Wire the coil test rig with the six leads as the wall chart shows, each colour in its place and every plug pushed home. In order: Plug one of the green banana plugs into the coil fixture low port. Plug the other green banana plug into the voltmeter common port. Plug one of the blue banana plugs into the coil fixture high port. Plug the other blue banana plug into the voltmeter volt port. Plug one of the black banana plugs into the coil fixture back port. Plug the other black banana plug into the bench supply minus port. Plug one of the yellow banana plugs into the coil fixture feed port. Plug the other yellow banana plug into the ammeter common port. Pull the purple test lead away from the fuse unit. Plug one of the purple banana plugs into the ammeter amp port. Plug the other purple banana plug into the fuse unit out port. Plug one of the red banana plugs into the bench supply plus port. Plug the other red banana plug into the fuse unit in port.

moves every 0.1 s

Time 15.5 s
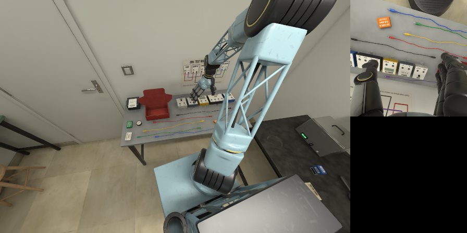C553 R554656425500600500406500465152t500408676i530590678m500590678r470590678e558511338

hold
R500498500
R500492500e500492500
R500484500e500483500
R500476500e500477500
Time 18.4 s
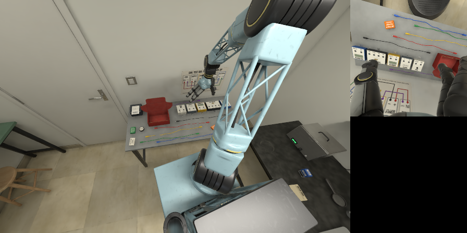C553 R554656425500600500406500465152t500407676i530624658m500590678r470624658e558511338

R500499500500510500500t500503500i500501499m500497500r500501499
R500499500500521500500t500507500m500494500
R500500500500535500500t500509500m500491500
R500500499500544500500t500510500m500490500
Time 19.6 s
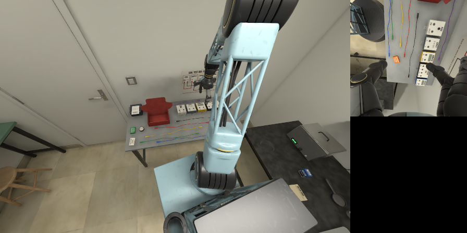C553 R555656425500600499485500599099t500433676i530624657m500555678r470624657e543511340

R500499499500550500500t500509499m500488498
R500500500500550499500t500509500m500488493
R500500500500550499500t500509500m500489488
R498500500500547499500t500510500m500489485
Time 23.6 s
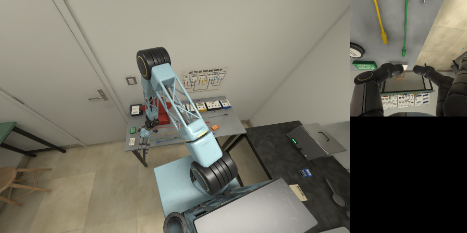C553 R424735365453585478527490404022t500476658i530625657m500521660r470625657e477562372

R501509500
R501503500
hold
hold
R498505501
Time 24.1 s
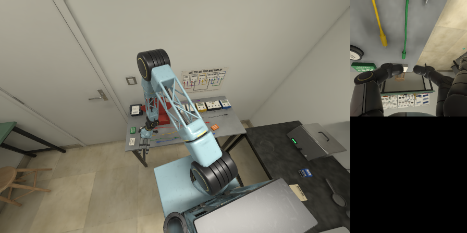C553 R424736365453585478527491404022t500476658i530625657m500521660r470625657e477564374

R496510503500501500500
R494516504
R493518505
R494516503
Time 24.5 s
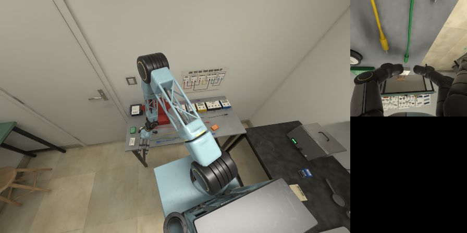C553 R422742366453585479526491404022t500476658i530625657m500521660r470625657e475570376

R497512502
R499505501
hold
hold
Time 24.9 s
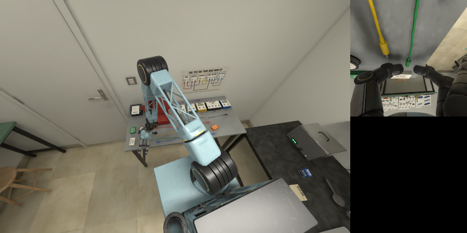C553 R421745366452585479526491404022t500476658i530625657m500521660r470625657e474573376

hold
hold
R502502500
R504503500
R504504500
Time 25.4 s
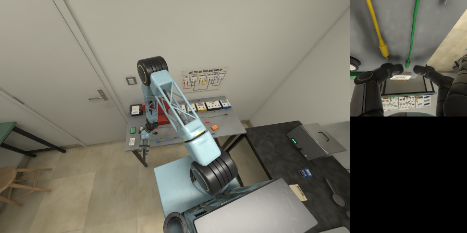C553 R422746366452585479526491404022t500476658i530625657m500521660r470625657e474573377

R502504500
R500505500
R500505500
R500505500
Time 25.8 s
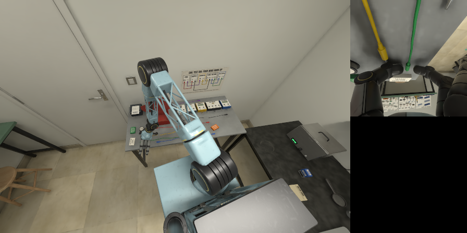C553 R422747366452585479526491404022t500476658i530625657m500521660r470625657e474575377

R500505500
R500505500
R500500500
hold
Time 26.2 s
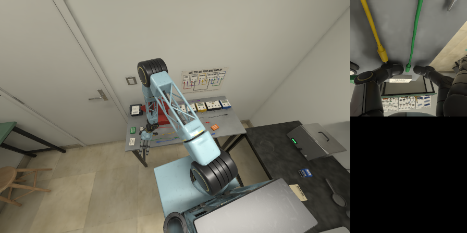C553 R422748367452585479526491404022t500476657i530625657m500521660r470625657e473576378

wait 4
R501500500t500501501m500499500
Rt500505500m500495500
hold
R500500500m500495500
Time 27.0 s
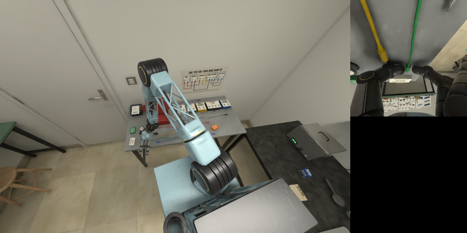C553 R422748367452585479526491404014t500480658i530625657m500517660r470625657e473576378

Rt500503500m500495500
Rt500503500m500495500
Rt500503500m500495500
Rt500504500m500495500
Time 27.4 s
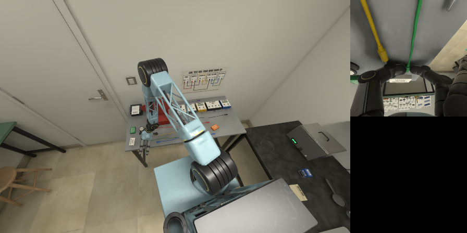C553 R422748367452585479526491404006t500483658i530625657m500512660r470625657e473576378

Rt500504500m500495500
Rt500501499m500497498
Rt500507495i500495505m500487491r500495505
Rt500513491i500493506m500478484r500493506
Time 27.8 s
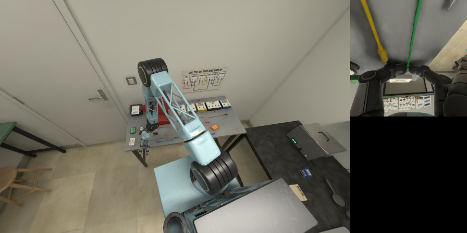C553 R422748367452585479526491404004t500483658i530623659m500511660r470623659e474576378

Rt500516489i500493506m500475482r500493506
Rt500515491i500492506m500478486r500492506
Rt500512493i500492506m500483490r500492506
Rt500509495i500492506m500487493r500492506
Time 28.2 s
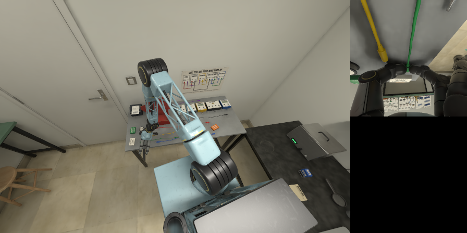C553 R422748367452585479526491404004t500483658i530613666m500511660r470613666e473576378

Ri500492505r500492505
Ri500492505r500492505
R500499500i500493504r500493504
R500497500i500492504r500492504
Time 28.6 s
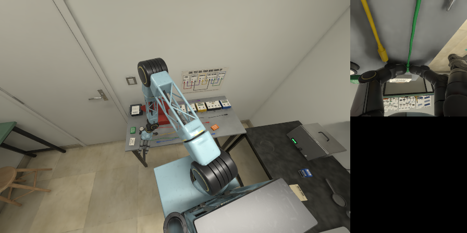C553 R422748367452585479526491404004t500483658i530604672m500511660r470604672e474576378

R500493500
R500487500i500495503r500495503
R499479500i500495502r500495502
R498470501501501499500
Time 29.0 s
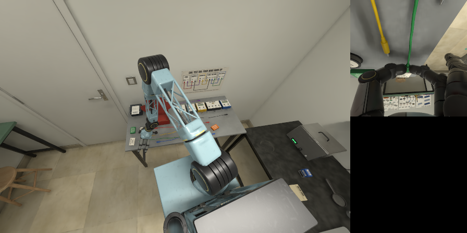C553 R422742367452585479526491404004t500483658i530597676m500511660r470597676e475571376

R494462503503502498500
R486455507507505496500t500509494i500499500m500486492r500499500e495453467
R480452510511507493500
R475449511513509491500
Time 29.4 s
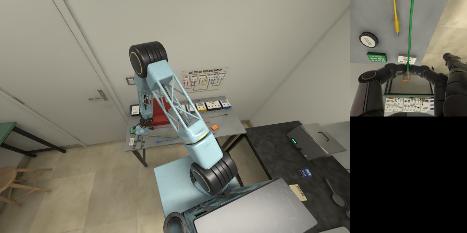C553 R417724370457590492518500402004t500483658i530595676m500511660r470595676e474554365

R474447512515509490500t500511493m500483490
R474446514515510490500t500513492m500481488
R476449514515510490500t500514491m500479486
R483453516514509491500t500516490m500476484
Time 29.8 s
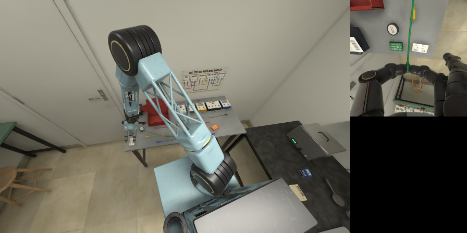C553 R407704376470594515507518402004t500484658i530595676m500511660r470595676e471536344

R497461519511506492500t500517489m500474482e508478476
R518473523508503494500e518483493
R537484527505501496500t500517488e523487503
R548491527503499497500t500515490i500498501m500478485r500498501e526488507
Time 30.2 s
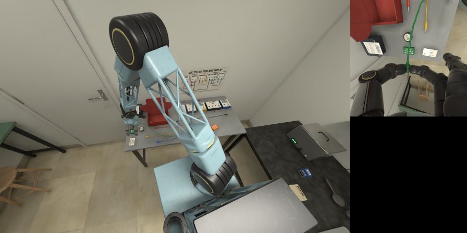C553 R416694385477594526505527404003t500483659i530595676m500510661r470595676e477528339

R551492527501498497500t500514490i500499501m500479486r500499501e529489511
R552494528501497497500t500513492m500481488e532491514
R552493529501497498500t500514490m500479486
R553494527501498498500t500516489m500477484
